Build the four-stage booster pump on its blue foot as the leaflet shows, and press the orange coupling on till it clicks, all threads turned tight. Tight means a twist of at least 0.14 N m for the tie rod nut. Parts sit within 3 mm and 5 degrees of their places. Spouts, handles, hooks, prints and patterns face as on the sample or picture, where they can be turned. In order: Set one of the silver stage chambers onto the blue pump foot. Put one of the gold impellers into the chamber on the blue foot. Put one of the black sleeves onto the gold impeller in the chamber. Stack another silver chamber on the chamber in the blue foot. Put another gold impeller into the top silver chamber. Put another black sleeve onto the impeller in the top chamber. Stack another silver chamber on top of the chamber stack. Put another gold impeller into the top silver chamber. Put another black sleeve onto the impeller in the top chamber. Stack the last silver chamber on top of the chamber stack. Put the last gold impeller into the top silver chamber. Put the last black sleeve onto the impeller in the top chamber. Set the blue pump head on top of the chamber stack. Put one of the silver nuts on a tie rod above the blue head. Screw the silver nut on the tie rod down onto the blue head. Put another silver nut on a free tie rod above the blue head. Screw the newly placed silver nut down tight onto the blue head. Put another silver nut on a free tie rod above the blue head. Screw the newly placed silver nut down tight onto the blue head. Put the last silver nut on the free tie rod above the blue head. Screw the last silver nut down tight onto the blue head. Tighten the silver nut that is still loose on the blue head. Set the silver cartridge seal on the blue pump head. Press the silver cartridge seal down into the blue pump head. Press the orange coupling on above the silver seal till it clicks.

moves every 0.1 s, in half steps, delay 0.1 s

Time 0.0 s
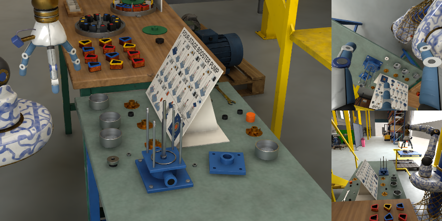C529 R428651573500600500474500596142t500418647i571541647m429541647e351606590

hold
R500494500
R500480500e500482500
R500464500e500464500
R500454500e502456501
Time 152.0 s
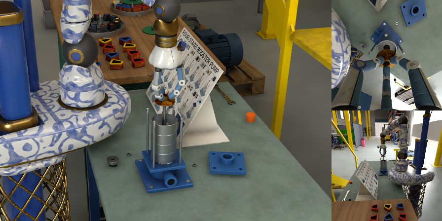C529 R502676596500600499547499412015t500485647i513509647m486507646e442577637

R500546500500500500500
R500548500
R500538500
R498528499
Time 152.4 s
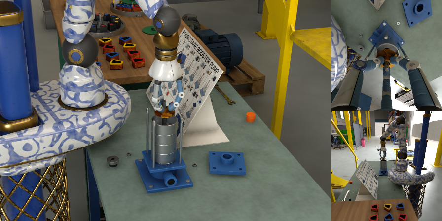C529 R502686596500600499547500412015t500485647i513509647m486507646e448578636

R498524499
R500524500
R500522500
R500520500t500508496i490494494m509494495
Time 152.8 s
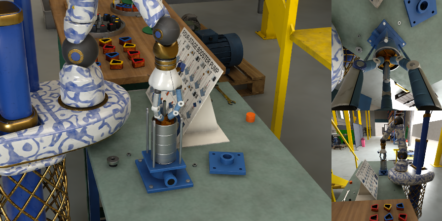C529 R502692596500600499547500412015t500485647i513509647m486507646e453579636

Rt500503499i496498499m503498499
Rt500499500i501500500m499500500
Rt500499500i501501500m499501500
R500500500t500498500i501501500m499501500
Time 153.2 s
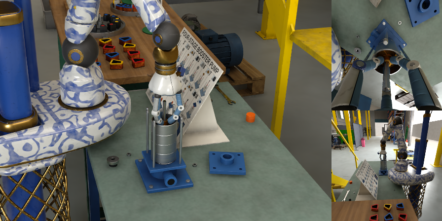C529 R502695596500600499547500412018t500484647i514509647m485508647e455579635

Rt500498500i502501500m498501500
Rt500496500i504502500m498502500
hold
Ri502500500m499501500
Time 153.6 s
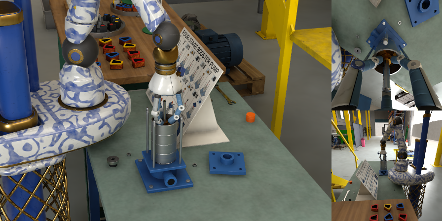C529 R502695596500600499547500412022t500481647i516510647m483509646e455579635

Rm499501500
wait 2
R500484500
R500466500
R500442500
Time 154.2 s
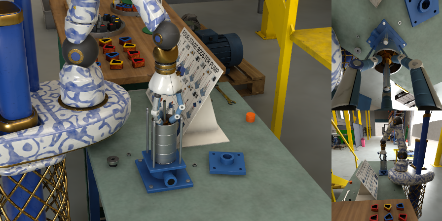C529 R502693596500600499547500412026t500479647i518510647m482510646e453579636

R502420501
R502404505
R506400513502496501500
R516408533502488501500
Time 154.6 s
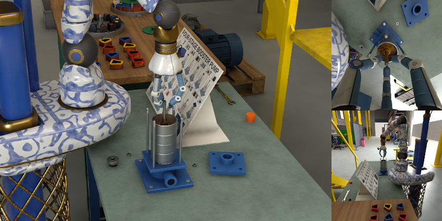C529 R502677596500600499547499412026t500479647i518510647m482510646e442577637

R526424556500482500500t500498499i502501499m498501500
R534448576499476502500t500497499
R540472589501472503500t500498500
R544490597502470501500i501501500
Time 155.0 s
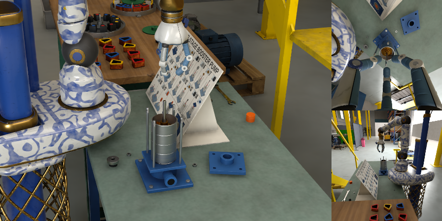C529 R507660607500600499558499419029t500478646i519511646m481511646e434577639

R543498599502470501500
R543500599502470501500
R543500599503468499500
R543500599503468499500
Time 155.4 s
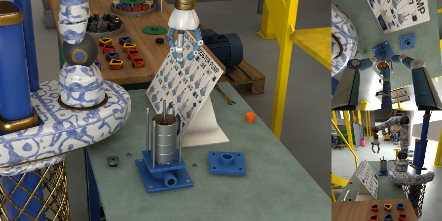C529 R516659629499600499575500434030t500477647i520511646m480512646e439577640

R542502596502470501500
R542502596502470501500
R541502598503470499500
R541506600501468498500
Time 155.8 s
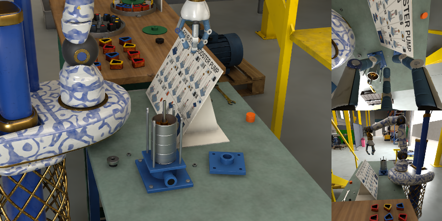C529 R526659650499600499588500453030t500477647i520512646m480512646e447578643

R539510597501468498500
R539512599503468499500
R537516598503468499500
R533520597503468499500
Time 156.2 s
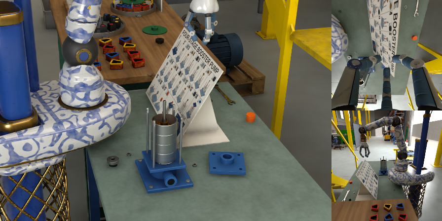C529 R534661672499600499597500476030t500477647i520512646m480512646e459580649

R530522598503468499500
R530526598503466499500
R529530596501466498500
R525534594501468498500
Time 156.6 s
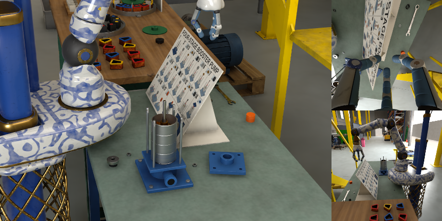C529 R541666694500600500600500501030t500477647i520512646m480512646e471586658

R523536595503468499500
R523538595502466501500
R524542594500466500500
R521548590503468499500
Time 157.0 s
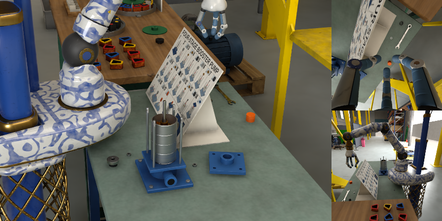C529 R546673716499600499597501526030t500477647i520512646m480512646e482595669

R516554585503470499500
R513564575501474498500
R509574565501476498500
R503580552503480499500
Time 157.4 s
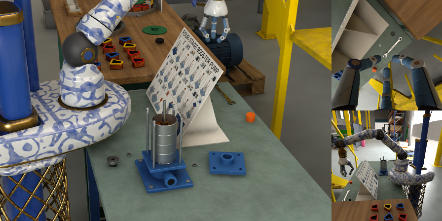C529 R550685734499600499588501547030t500477647i520512646m480512646e491609681

R497584537503486499500
R494588523501490498500
R490590511501494498500
R487588502
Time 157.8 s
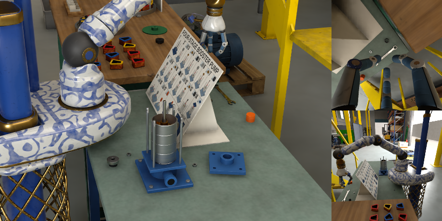C529 R549704743499600499582501557030t500477647i520512646m480512646e494620688

R484584496
R484576496
R486568497
R491548497
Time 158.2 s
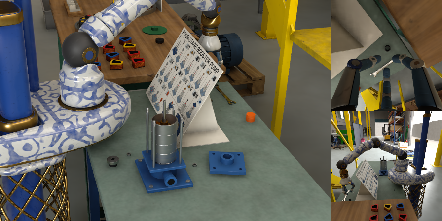C529 R546723744500600499581501558030t500477647i520512646m480512646e496625691

R494530498
R496514499
hold
hold
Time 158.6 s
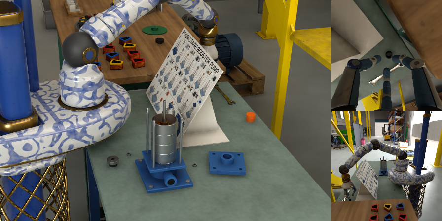C529 R545731743500600500581500558030t500477647i520512646m480512646e497627692

R501498498
hold
hold
hold
R501508503
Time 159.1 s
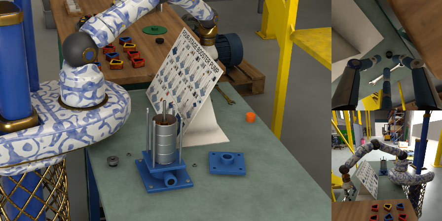C529 R545731743500600500581500558030t500477647i520512646m480512646e497627692

R502520507
R504532508
R504536508
R501532504
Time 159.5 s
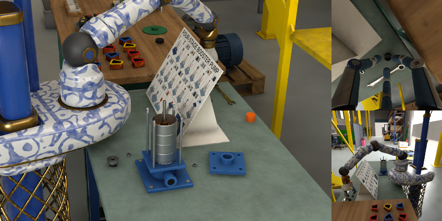C529 R545735744500600500581500558030t500477647i520512646m480512646e497631693

R499520502
R500510500
hold
hold
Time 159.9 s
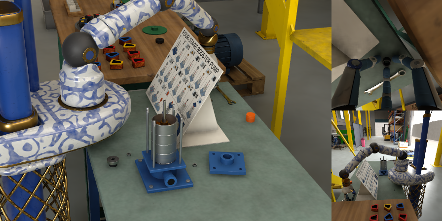C529 R545740745500600500581500558030t500477647i520512646m480512646e498634694

hold
Rt500505500i496498500m504498500
hold
Rt500505500i496498500m504498500
Rt500505500i496498500m504497500
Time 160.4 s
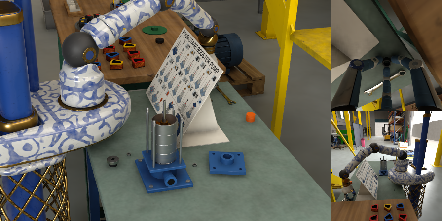C529 R545740745500600500581500558023t500481647i517510646m483510647e498634694

Rt500505500i496498500m504497500
Rt500505500i496498500m504497500
Rt500502499i498498499m503499499
Rt500505497i494496496m507496496
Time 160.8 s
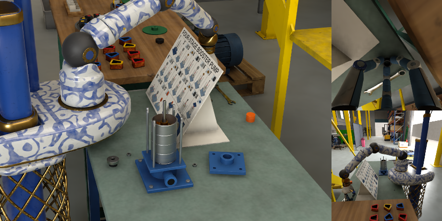C529 R545740745500600500581500558017t500485647i515509647m485508647e498634694

Rt500508495i490493493m511494493
Ri489494494
R500490500
R500476500
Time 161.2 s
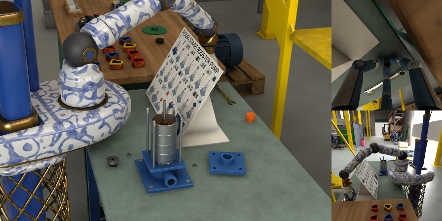C529 R545740745500600500581500558015t500485646i514508646m486508646e498634694

R504454499
R510430502
R514410503
R516398504
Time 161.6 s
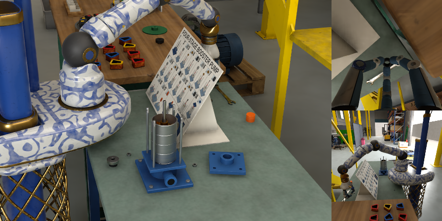C529 R547728745500600500581500558016t500485646i514508646m486508646e497629693

R518394504
R518396502
R515396493500502500500
R510398478500504500500
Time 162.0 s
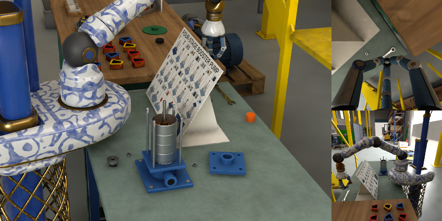C529 R550704746500600500582500558015t500485646i514508646m486508646e495622690

R504404461499506502500
R499414444499510502500
R492426427500514500500e478432443
R484438414498516499500
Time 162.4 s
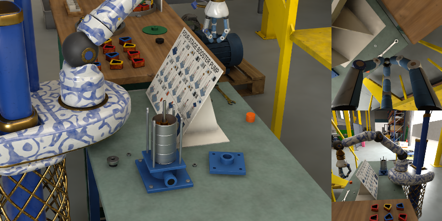C529 R551684736500600501585500553015t500485646i514508646m486508646e492611683

R480448408497516501500
R479456405499518502500
R480460403499518502500
R478462403499516502500
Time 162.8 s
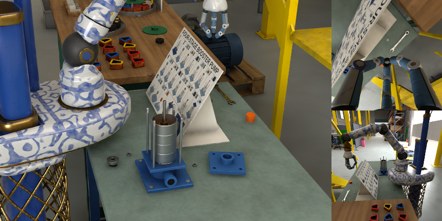C529 R547673715501600501591499541015t500485646i514508646m486508646e483596669

R476464402497516501500
R474466401497518501500
R472470401499518502500
R470476400499518502500
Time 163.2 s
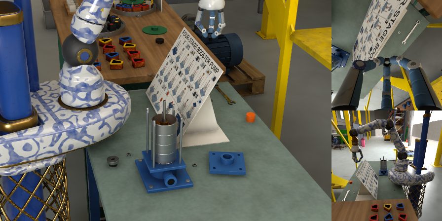C529 R541665694501600500596499529015t500485646i514508646m486508646e472586658

R468480399497518501500
R466482400497516501500
R466484400499516502500
R465488398499516502500m509494495
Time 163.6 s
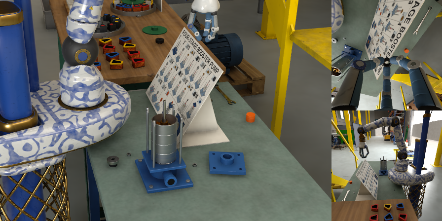C529 R534661671500600500599500516015t500485646i514508646m486508646e460580649

R462492399497516501500
R461496401498516499500
R459498402498516499500
R459500402499516502500
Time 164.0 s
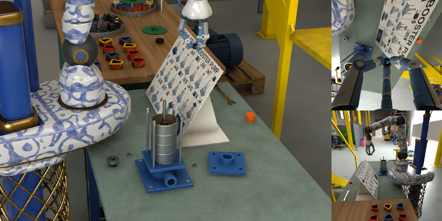C529 R525659649501600500600499504016t500485646i514508646m486508646e447578643

R459500400499516502500
R459500400497516501500
R457500401497516501500
R457500401497516501500
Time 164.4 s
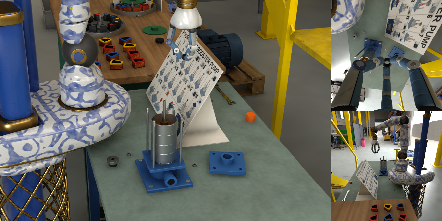C529 R516659627500600500600500492016t500485646i514508646m486508646e439577641

R459500402497516501500
R459502402499516502500
R464514411499516502500
R470532425497512501500
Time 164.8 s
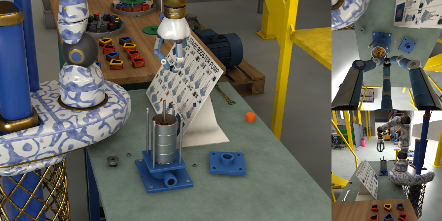C529 R507660606500600501598500480016t500485646i514508646m486508646e435577639

R477546445498508499500
R486554467498506499500
R495552485
R499540496
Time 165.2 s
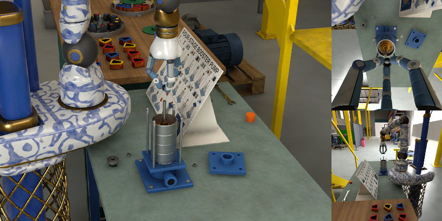C529 R502670596500600500597500474016t500485646i514508646m486508646e439577638

R498522499
hold
R500500500
hold
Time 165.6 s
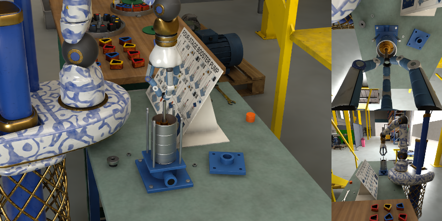C529 R502674595500600500597500474016t500485646i514508646m486508646e441577638

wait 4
R500508500
R498514499
R499518497
R498520499
